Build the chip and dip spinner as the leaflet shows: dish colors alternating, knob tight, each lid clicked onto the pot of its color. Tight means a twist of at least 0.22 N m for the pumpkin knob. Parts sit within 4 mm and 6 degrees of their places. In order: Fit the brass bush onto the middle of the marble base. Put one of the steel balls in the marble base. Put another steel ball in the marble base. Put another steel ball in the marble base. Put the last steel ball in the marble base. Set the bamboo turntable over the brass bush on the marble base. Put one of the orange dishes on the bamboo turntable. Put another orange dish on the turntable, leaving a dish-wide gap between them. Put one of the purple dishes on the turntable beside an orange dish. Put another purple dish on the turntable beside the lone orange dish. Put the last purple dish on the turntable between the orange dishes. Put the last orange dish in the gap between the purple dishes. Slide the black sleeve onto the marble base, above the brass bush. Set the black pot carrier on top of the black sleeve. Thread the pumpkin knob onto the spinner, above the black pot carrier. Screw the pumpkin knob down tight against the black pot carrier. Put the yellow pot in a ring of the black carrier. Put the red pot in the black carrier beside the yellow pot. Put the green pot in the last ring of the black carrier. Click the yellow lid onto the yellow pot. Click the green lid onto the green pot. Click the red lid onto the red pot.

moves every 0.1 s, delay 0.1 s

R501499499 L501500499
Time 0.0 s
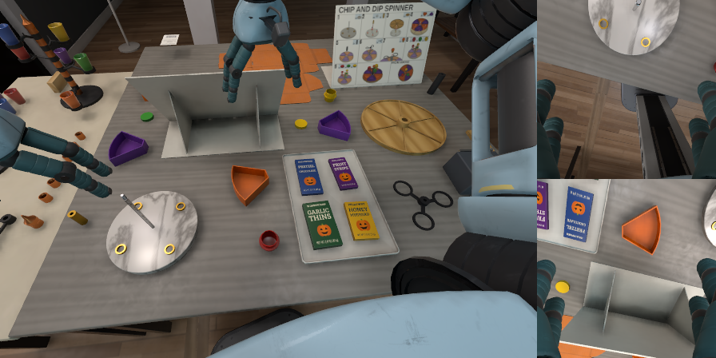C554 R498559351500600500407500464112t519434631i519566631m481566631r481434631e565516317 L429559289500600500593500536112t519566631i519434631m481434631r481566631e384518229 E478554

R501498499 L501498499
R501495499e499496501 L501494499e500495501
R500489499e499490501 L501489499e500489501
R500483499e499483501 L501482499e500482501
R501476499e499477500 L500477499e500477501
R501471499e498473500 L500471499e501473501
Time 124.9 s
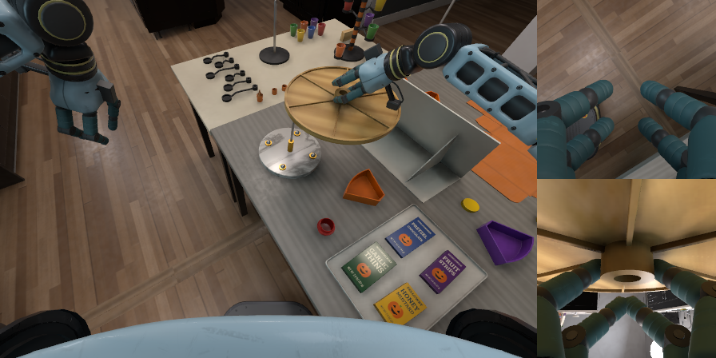C557 R545589378448571548431499428032t519477630i519525631m481504631r481495630e608558284 L417578331465594502508500600021t519519631i519481631m481481631r481519631e384540274 E500557

R444519514500489500500e456509531
R447520514500489500500
R452521512500491500500
R466524508500494500500
R481525503
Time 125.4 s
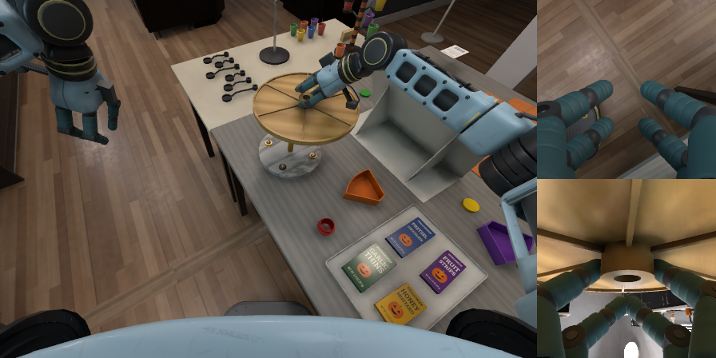C557 R523598385441571539443498418032t519477630i519525631m481504631r481495630e592562295 L417578331465594502508500600021t519519631i519481631m481481631r481519631e384540274 E500557

R493518500
R500509499
R501502498501500500500
hold
hold
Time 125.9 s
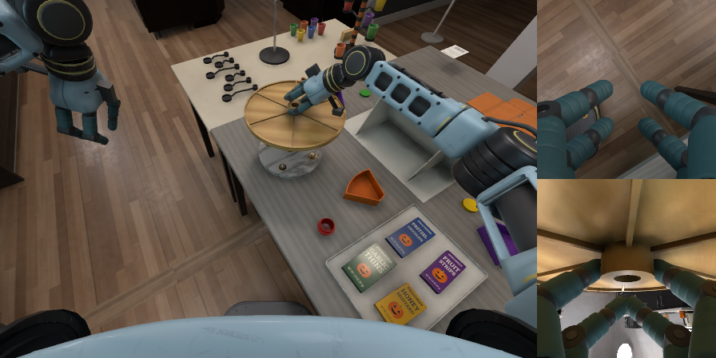C557 R518605386440571537445498416032t519477630i519525631m481504631r481495630e587565297 L417578331466594502508500600021t519519631i519481631m481481631r481519631e384540274 E500557

hold
hold
hold
R502497498t499531486i501451465
hold
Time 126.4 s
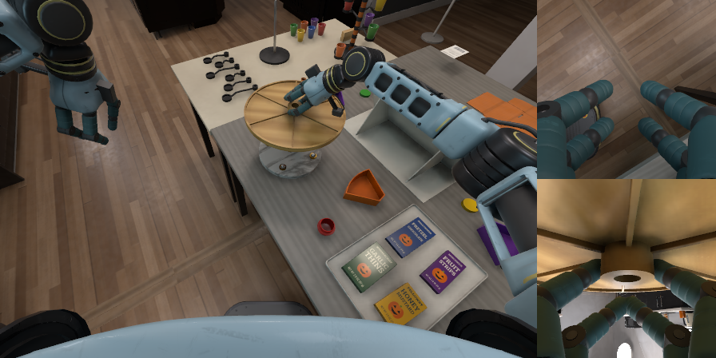C557 R518605386440571537445498416032t519477630i519525631m481504631r481495630e587566297 L417578331466594502508500600021t519519631i519481631m481481631r481519631e384540274 E500557

hold
Ri501452465
Ri501451465
Ri501452465
Ri501452465
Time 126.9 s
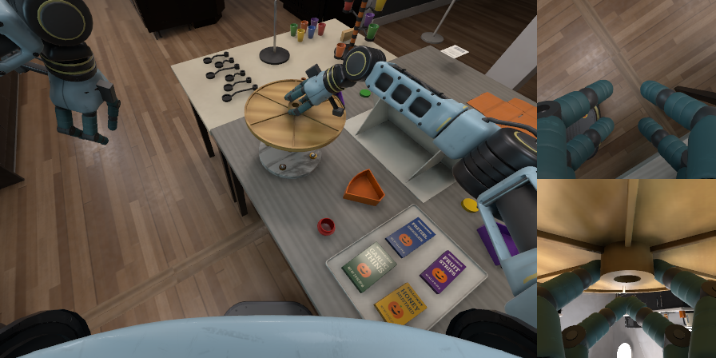C557 R519605386440571537445498416032t519477630i519525631m481504631r481495630e587566297 L417578331466594502508500600021t519519631i519481631m481481631r481519631e384540274 E500557

R501502498i501452465
R501511499499500499500i501452466
R501521499499501499500i501452466
R501530499i501452465
R501535498
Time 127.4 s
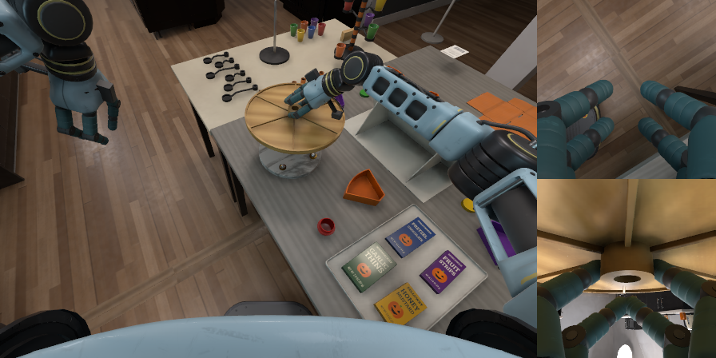C557 R519609386441572537445498417032t519477630i519525631m481504631r481495630e586567297 L417578331466594502508500600021t519519631i519481631m481481631r481519631e384540274 E500557

R502537498
R501537498
R501537498e487513500
R501536497
R501533497
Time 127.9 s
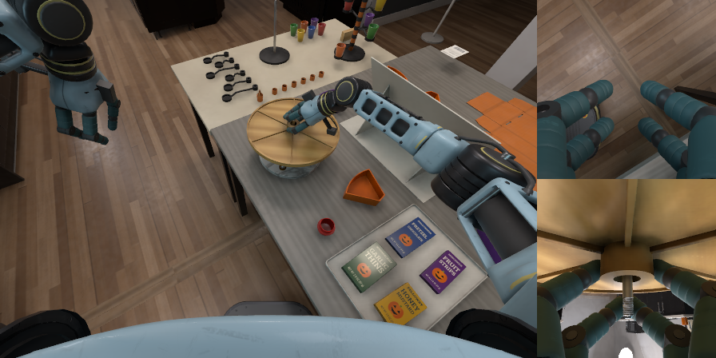C557 R519625386441572537445498417032t519477630i519525631m481504631r481495630e582573296 L417578331466594502508500600021t519519631i519481631m481481631r481519631e384540274 E500557

R501526498
hold
R501506498
hold
hold
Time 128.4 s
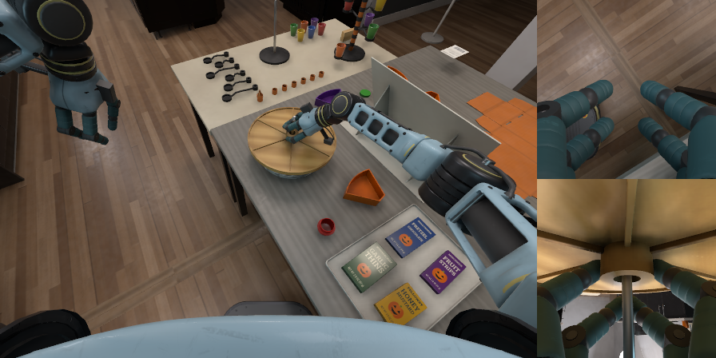C557 R519634386441572537445498417032t519477630i519524631m481504631r481495630e579577296 L417578331466594502508500600021t519519631i519481631m481481631r481519631e385540274 E500557

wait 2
R501499498
R501502498
R501504498
R500505498
R500505498500501499500
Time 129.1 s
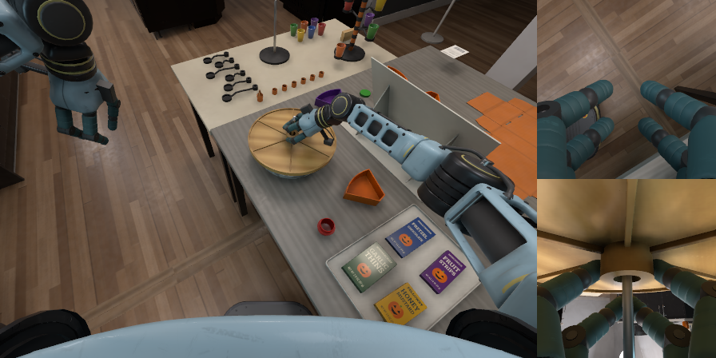C557 R519635386441572537445498417032t519477630i519524631m481504631r481495630e578577296 L417578331466594502508500600021t519519631i519481631m481481631r481519631e385540274 E500557

R501506498
R501506498
R501505498
R501505498
R501505498
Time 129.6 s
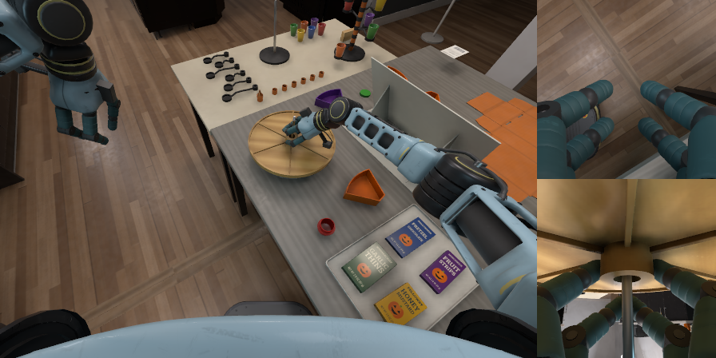C557 R519638386442572538444498417032t519477630i519524631m481504631r481495630e577578295 L417578331466594502508500600021t519519631i519481631m481481631r481519631e385540274 E500557

R501505498
R500505498
R501505498
R501505497
R501505497
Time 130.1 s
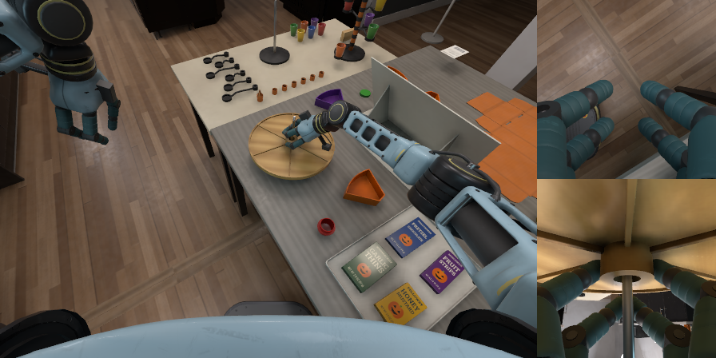C557 R519641386442572538444498417032t519477630i519524631m481504631r481495630e575579295 L417578331466594502508500600021t519519631i519481631m481481631r481519631e385540274 E500557

R501505498
R501505498
R500505498
R501504498
hold
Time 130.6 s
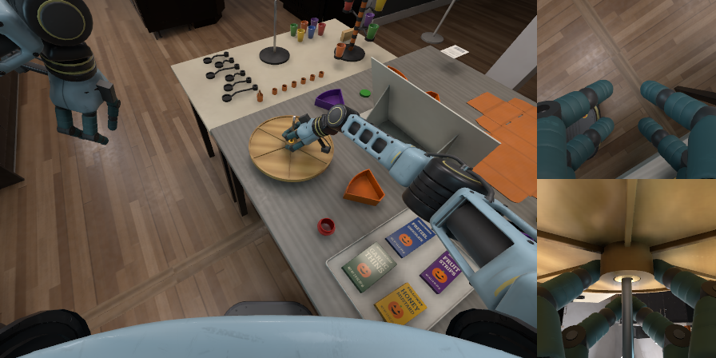C557 R519644386442572538444498417032t519477630i519524631m481504631r481495630e573581295 L417578331466594502508500600021t519519631i519481631m481481631r481519631e385540274 E500557

R501497498
hold
hold
hold
hold
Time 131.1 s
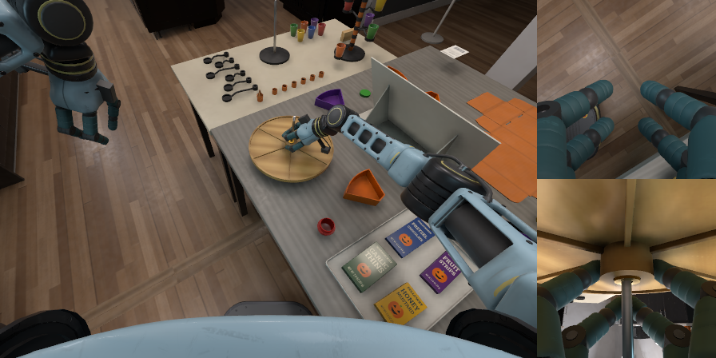C557 R519644386442572538444498417032t518477630i519524631m481504631r481495630e573581295 L417578331466594502508500600021t519519631i519481631m481481631r481519631e385540274 E500557

hold
hold
hold
hold
hold
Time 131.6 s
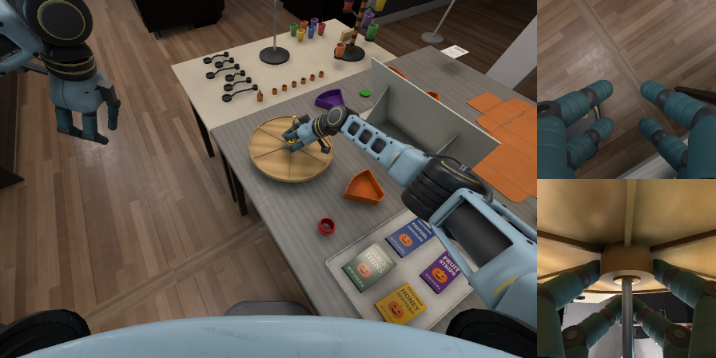C557 R519644386442572538444498417032t518477630i519524631m481504631r481495630e573581295 L417578331466594502508500600021t519519631i519481631m481481631r481519631e385540274 E500557

hold
hold
hold
hold
hold
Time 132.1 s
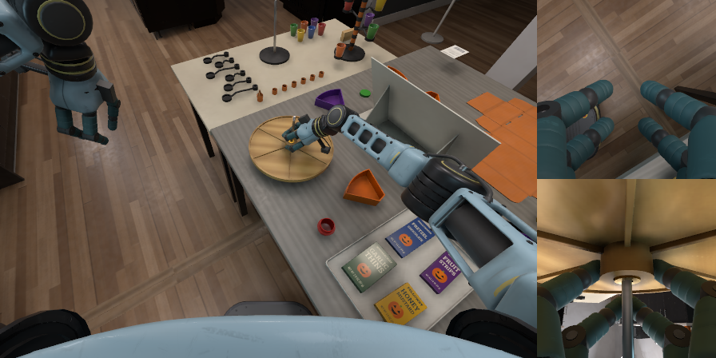C557 R519644386442572538444498417032t518477630i519524631m481504631r481495630e573581295 L417578331466594502508500600021t519519631i519481631m481481631r481519631e385540274 E500557

hold
R501499498t500527489i501456472m500462467r500536470
Rt500512497i501479492m500481489r500517490
Rt500499500i500501500m500501500r500499500
Rt500497500i500503500m500503500r500497500
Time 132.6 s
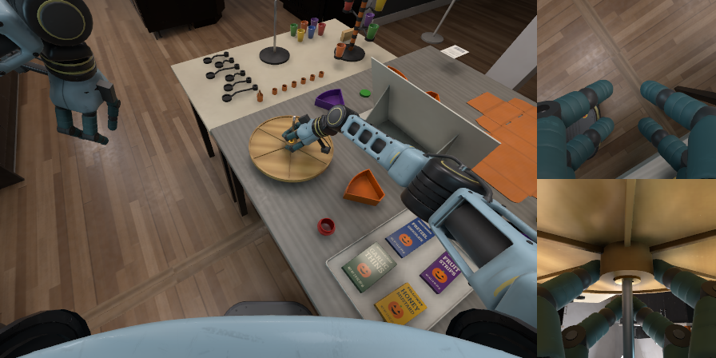C557 R519644386442572538444498417032t518476631i519525631m481504631r481495630e573581295 L417578331466594502508500600021t519519631i519481631m481481631r481519631e385540274 E500557

Rt500496500i500504500m500505500r500496500
Rt500486500i500514500m500522500r500478500
Rt500482500i500517500m500529500r500473500
Rt500489500i500511500
Rt500499500i500501500
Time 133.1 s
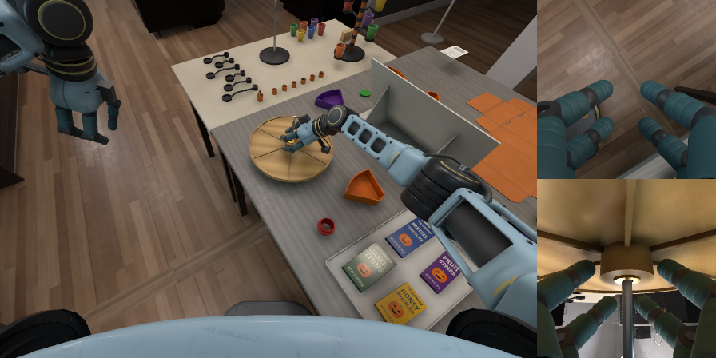C557 R519644386442572538444498417056t518463631i519536631m481521632r481478631e573581296 L417578331466594502508500600021t519519631i519481631m481481631r481519631e385540275 E500557

Rt500505500i500496500r500494500
R501498498
R507492494i500497500
R515484489
R522474484
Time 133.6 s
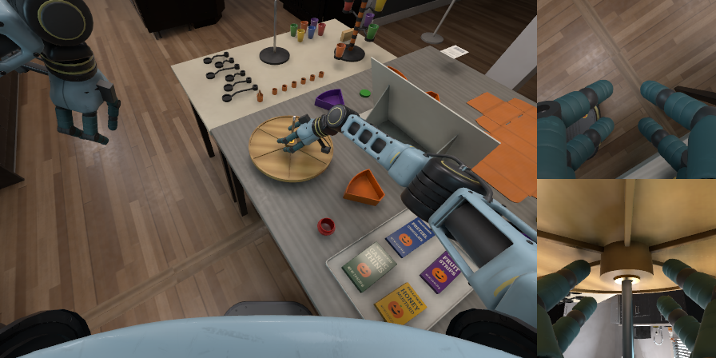C557 R519644386442573538444498417058t518463631i519537631m481536631r481465631e574581295 L417578331466594502508500600021t519519631i519481631m481481631r481519631e385540275 E500557

R525468481
R531464476499502498500
R538464470496505495500
R549469463493509492500
R559476456491512489500
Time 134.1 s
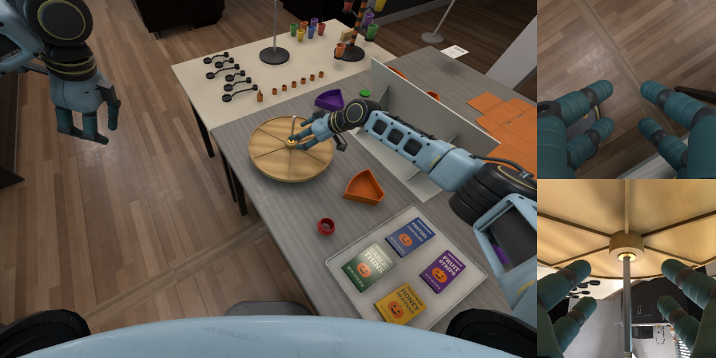C557 R529632379445574539442499419057t518463631i519536631m481536631r481464631e593576290 L417578331466594502508500600021t519519631i519481631m481481631r481519631e384540275 E500557

R565483451489514488500e551472466
R569486449488515487500e546471464
R569488448486516487500
R570488449486516488500
R568489450485516488500
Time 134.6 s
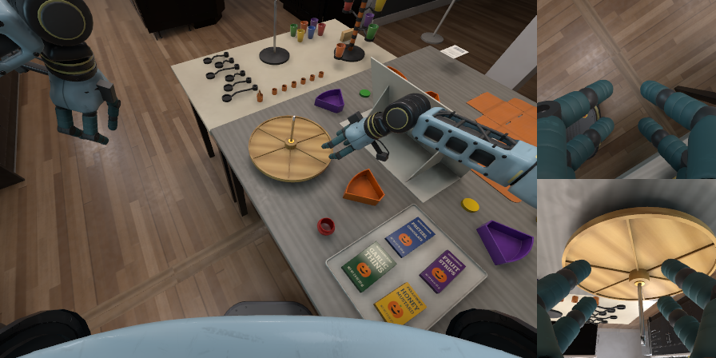C557 R554625361465586537427500431057t518463631i519536631m481536631r481464631e613566276 L417578332466594502508500600021t519519631i519481631m481481631r481519631e384540275 E500557

R566489452486515489500
R557490458487513491500
R546492466489510493500
R531495477492507495500
hold
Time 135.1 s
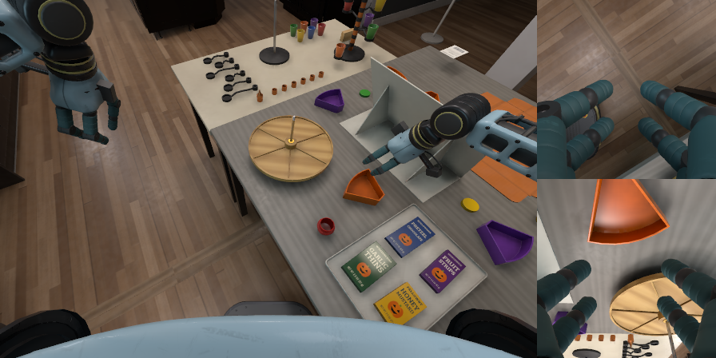C557 R579621343483595526415500447057t518463631i519536631m481536631r481464631e623558261 L417578332466594502508500600021t519519631i519481631m481481631r481519631e384540275 E500557

hold
hold
hold
hold
hold
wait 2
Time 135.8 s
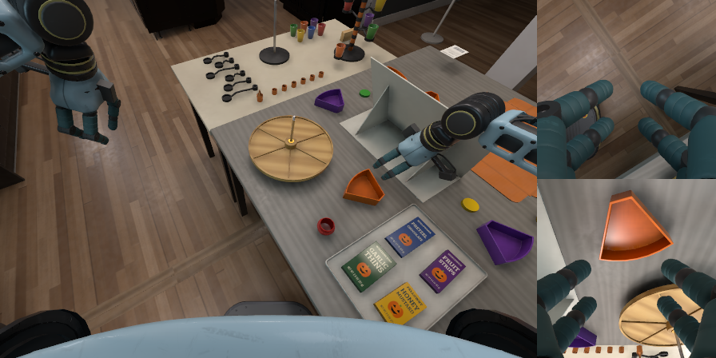C557 R583620340487596523413500450057t518463631i519536631m481536631r481464631e624557259 L417578332466594502508500600021t519519631i519481631m481481631r481519631e384540275 E500557

R499500500
hold
hold
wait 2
B498499499
B492498498
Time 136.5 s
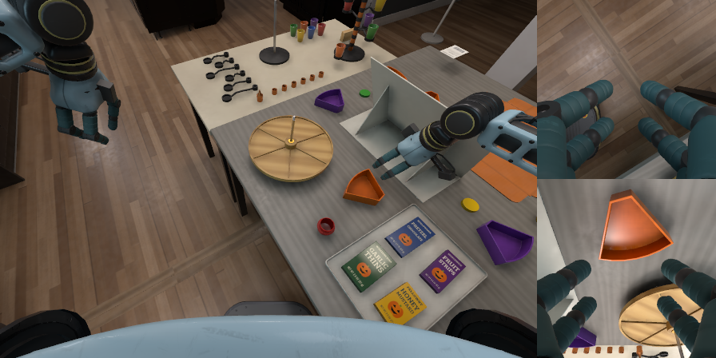C557 R583621340487596523413500450057t518463631i519536631m481536631r481464631e624557259 L417578332466594502508500600021t519519631i519481631m481481631r481519631e384540275 E500557

B485496497
B478494495
R501498496 B472491493
B466489491
B460488490
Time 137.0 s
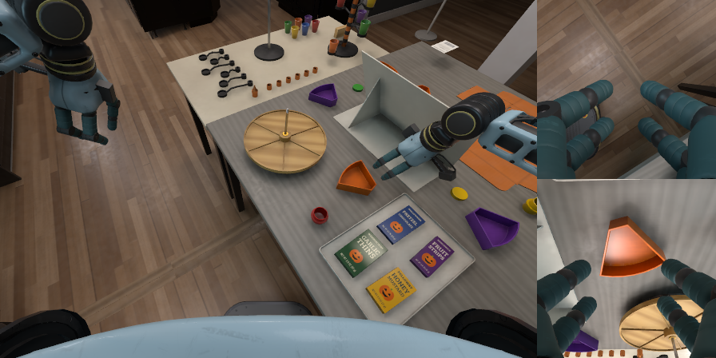C557 R583620340487596523413500450057t518463631i519536631m481536631r481464631e623556261 L417578331466594502508500600021t519519631i519481631m481481631r481519631e384540276 E500557

B454487488
B448485487
B443484486
B439483485
B436481484
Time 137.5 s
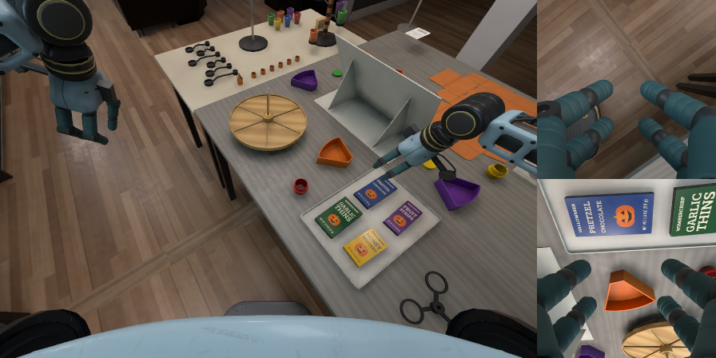C557 R583621340487596523413500450057t518463631i519536631m481536631r481464631e623556262 L417578331466594502508500600021t519519631i519481631m481481631r481519631e383540277 E500557

B432480483
B430480482
B428480481
B426479481
B425479482
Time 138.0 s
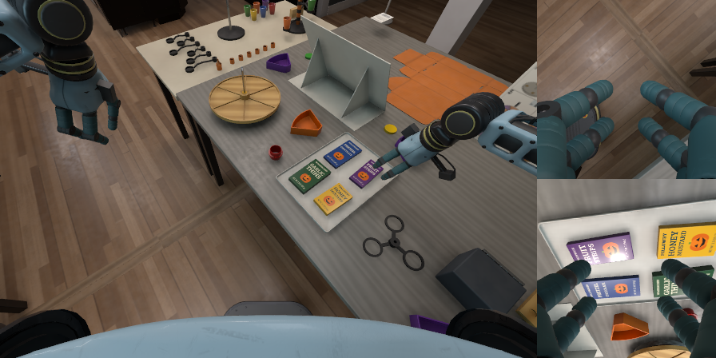C557 R583621340487596523413500450057t518463631i519536631m481536631r481464631e622557264 L417578331465594502508500600021t519519631i519481631m481481631r481519631e383540278 E500557

B426479482
B427479482
B428479482
B429480482
B432481483
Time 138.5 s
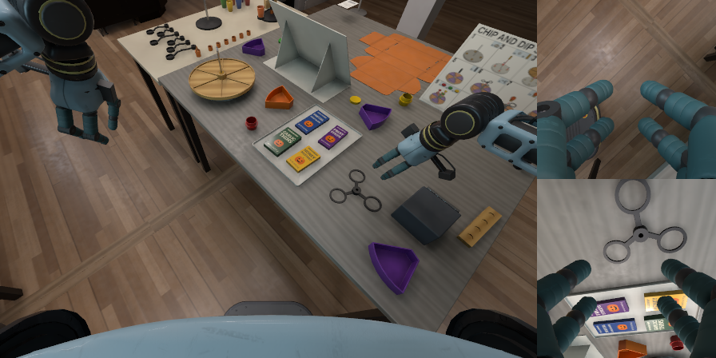C557 R583621341487596523413500450057t518463631i519536631m481536631r481464631e622557264 L417578332465594502508500600021t519519631i519481631m481481631r481519631e383540278 E500557

B435481484
B439482485
B443484485
B448485486
B454486488
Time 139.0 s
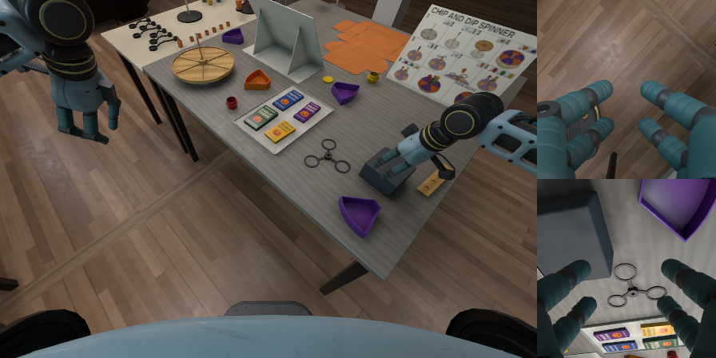C557 R583621341487596523413500450057t518463631i519536631m481536631r481464631e622557264 L417578332465594502508500600021t519519631i519481631m481481631r481519631e383540278 E500557

B460488490
B465490492
B471492493
B478493494
B485495496
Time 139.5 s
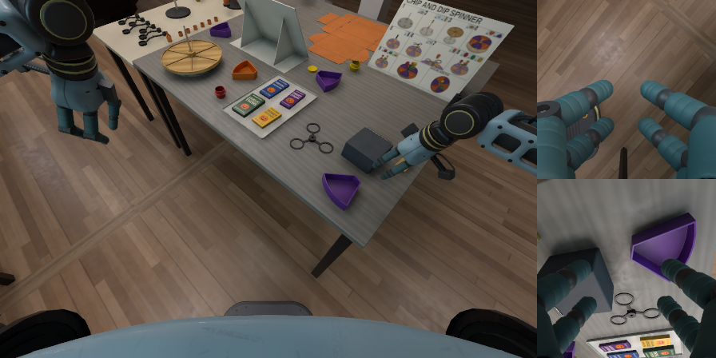C557 R583621341487596523413500450057t518463631i519536631m481536631r481464631e623557262 L417578332465594502508500600021t519519631i519481631m481481631r481519631e384540277 E500557

B492498498
B497498500
B500494502
B500486504
B499478505
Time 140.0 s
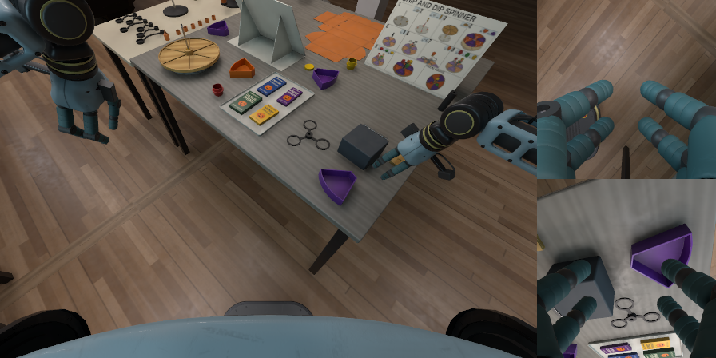C557 R584620341487597523413500450057t518463631i519536631m481536631r481464631e624557259 L417578332466594502508500600021t519519631i519481631m481481631r481519631e385540275 E500557

B498470507
B497463509
B497456511
B497451512
B497446513
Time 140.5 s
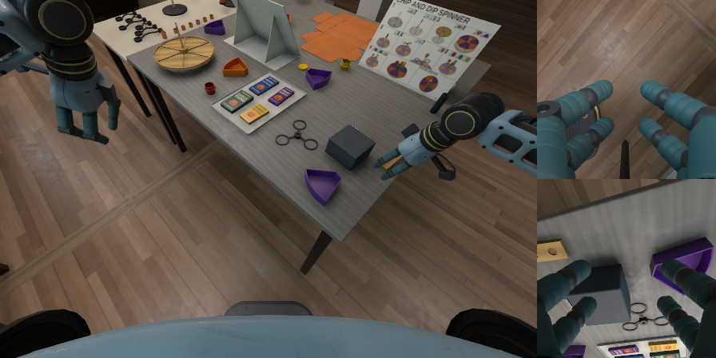C557 R583620340487596523413500450057t518463631i519536631m481536631r481464631e622557259 L417578332466594502508500600021t519519631i519481631m481481631r481519631e383540276 E500557

B496441514
B496436515
B496433516
B496431517
B496429518
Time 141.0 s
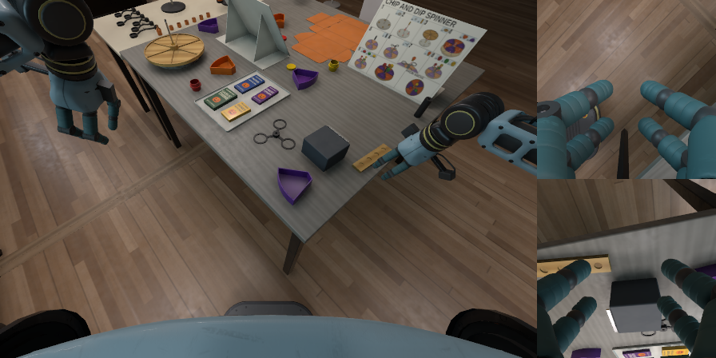C557 R583620341487596523413500450057t518463631i519536631m481536631r481464631e620557259 L417578332466594502508500600021t519519631i519481631m481481631r481519631e381540276 E500557

B496428518
B496429517
B496430517
B496432517
B496434516
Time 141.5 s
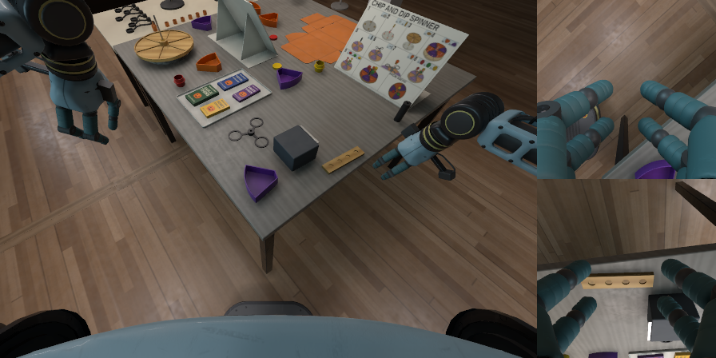C557 R583621341487596523413500450057t518463631i519536631m481536631r481464631e620557259 L417578332465594502508500600021t519519631i519481631m481481631r481519631e381540276 E500557

B496438515
B496442514
B497448513
B497454511
B497460509
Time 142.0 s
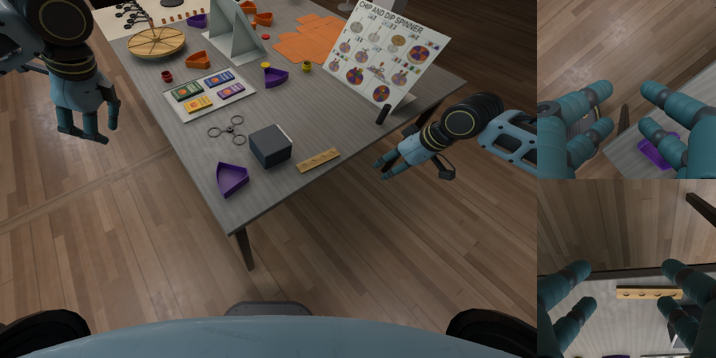C557 R583621341486596523413500450057t518463631i519536631m481536631r481464631e620557259 L416578332465594502508500600021t519519631i519481631m481481631r481519631e381540276 E500557

B497466508
B498474507
B499481505
B500489502
hold
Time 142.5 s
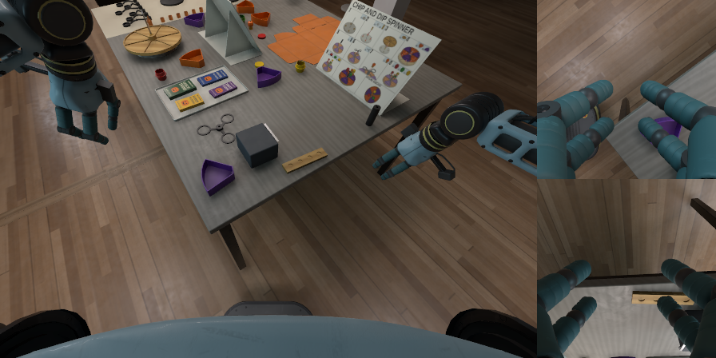C557 R583621341487596523413500450057t518463631i519536631m481536631r481464631e622557260 L416578332465594502508500600021t519519631i519481631m481481631r481519631e383540275 E500557

hold
hold
hold
hold
hold
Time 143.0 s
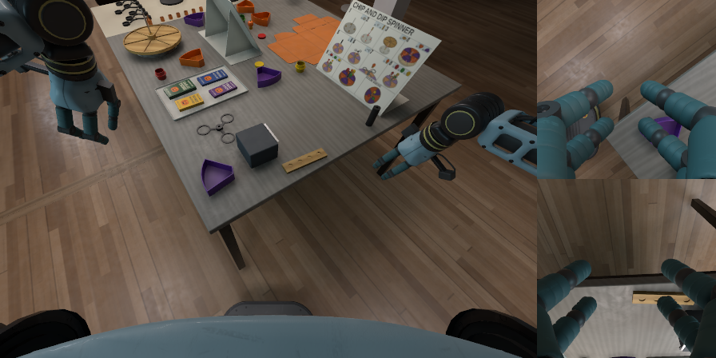C557 R583620340487596523413500450057t518463631i519536631m481536631r481464631e624557259 L417578332466594502508500600021t519519631i519481631m481481631r481519631e385540275 E500557

hold
hold
hold
B501498501
B503493502
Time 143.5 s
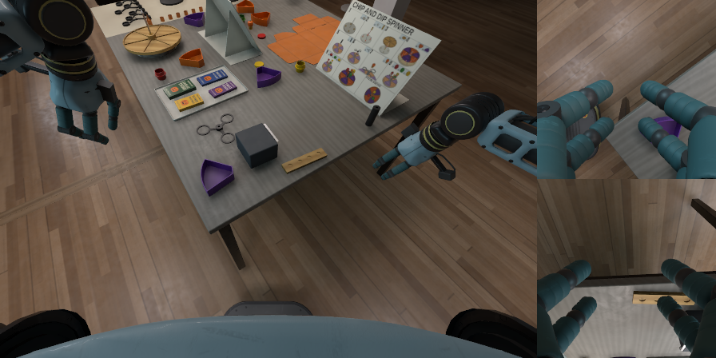C557 R583621340487596523413500450057t518463631i519536631m481536631r481464631e624557259 L417578332466594502508500600021t519519631i519481631m481481631r481519631e384540275 E500557

B505487503
B508481505
B510475507
B513469508
B515464509
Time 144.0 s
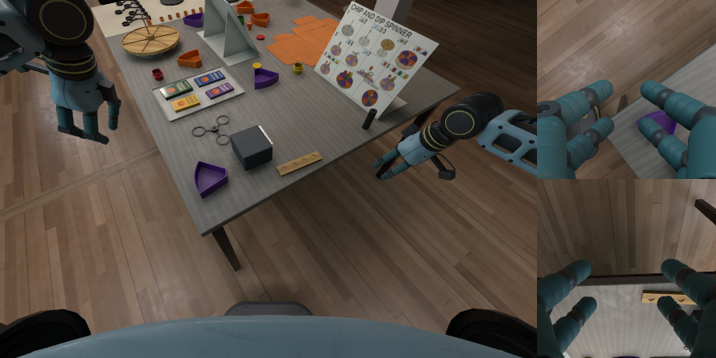C557 R583620341487596523413500450057t518463631i519536631m481536631r481464631e623557259 L417578332466594502508500600021t519519631i519481631m481481631r481519631e384540275 E500557

B517459511
B519454513
B521449514
B523445514
B524441515
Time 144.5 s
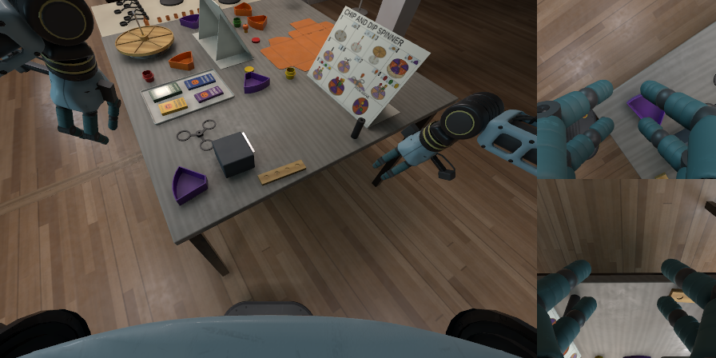C557 R583620341487596523413500450057t518463631i519536631m481536631r481464631e621557258 L417578332466594502508500600021t519519631i519481631m481481631r481519631e382540275 E500557

B525438516
B527435518
B528433518
B529431518
B530430519
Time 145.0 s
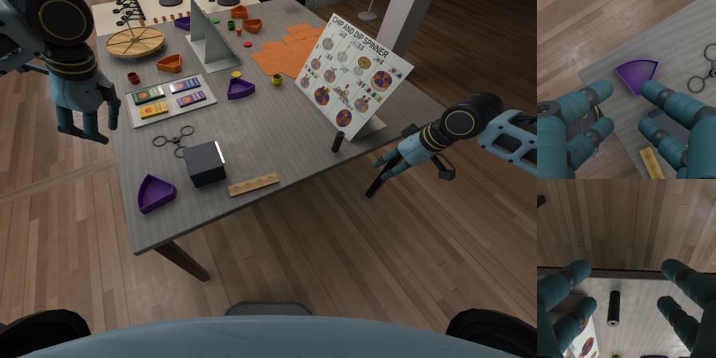C557 R583621341487596523413500450057t518463631i519536631m481536631r481464631e620557258 L417578332466594502508500600021t519519631i519481631m481481631r481519631e381540275 E500557

B530428519
B530428519
B530428519
B530429519
B529430519
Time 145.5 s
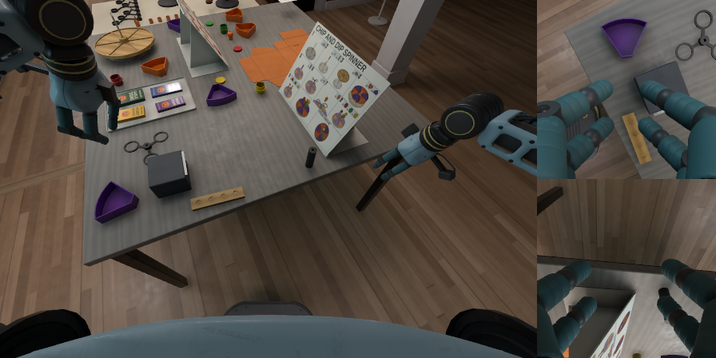C557 R583621341487596523413500450057t518463631i519536631m481536631r481464631e620557257 L417578332465594502508500600021t519519631i519481631m481481631r481519631e381540275 E500557

B529432518
B528434518
B527437517
B525440516
B523444515
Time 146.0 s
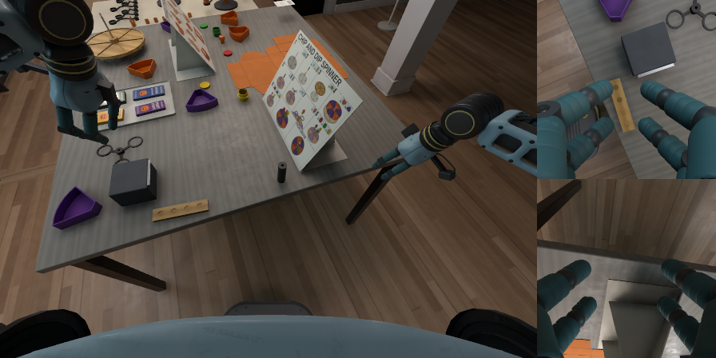C557 R583621340487596523413500450057t518463631i519536631m481536631r481464631e620557257 L417578332465594502508500600021t519519631i519481631m481481631r481519631e381540274 E500557

B522447514
B520452513
B518456511
B516462510
B514467509
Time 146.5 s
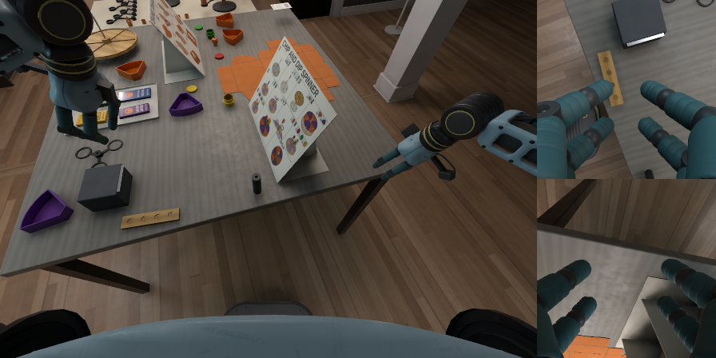C557 R583621340487596523413500450057t518463631i519536631m481536631r481464631e621557258 L417578332465594502508500600021t519519631i519481631m481481631r481519631e382540274 E500557

B511473508
B508478506
B506484504
B504490502
hold
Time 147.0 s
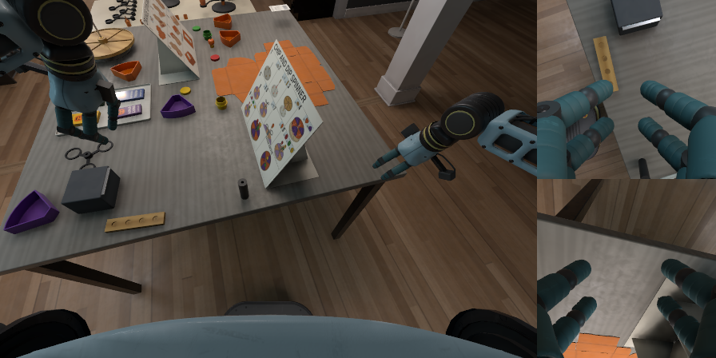C557 R583621340487596523413500450057t518463631i519536631m481536631r481464631e622557259 L416578331465594502508500600021t519519631i519481631m481481631r481519631e383540275 E500557

hold
hold
hold
hold
hold
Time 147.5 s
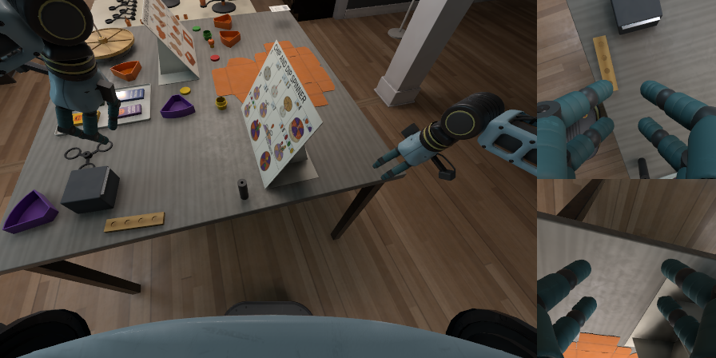C557 R583620340487596523413500450057t518463631i519536631m481536631r481464631e624557259 L417578332466594502508500600021t519519631i519481631m481481631r481519631e385540275 E500557

hold
B500498501
B500494503
B500490506
B500486508
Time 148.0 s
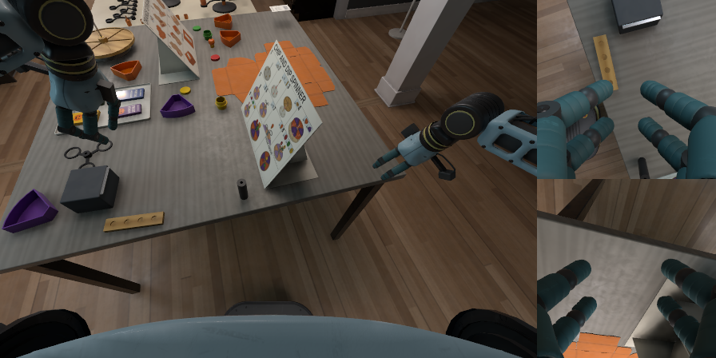C557 R583620340487596523413500450057t518463631i519536631m481536631r481464631e624557259 L417578332466594502508500600021t519519631i519481631m481481631r481519631e385540275 E500557

B501481511
B501477513
B501473515
B500470517
B501466519
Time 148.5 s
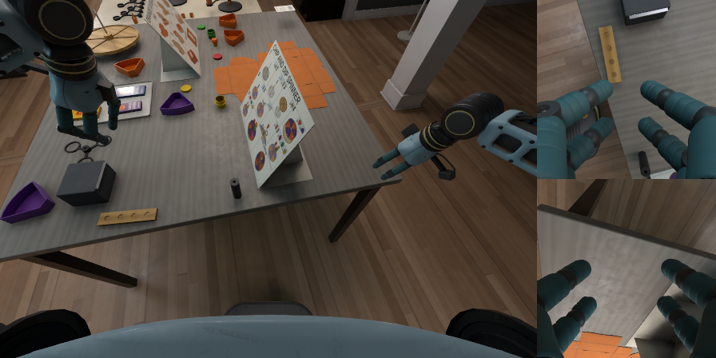C557 R583621340487596523413500450057t518463631i519536631m481536631r481464631e623557259 L417578332466594502508500600021t519519631i519481631m481481631r481519631e384540276 E500557

B501462521
B502459524
B502455526
B502452527
B501449529
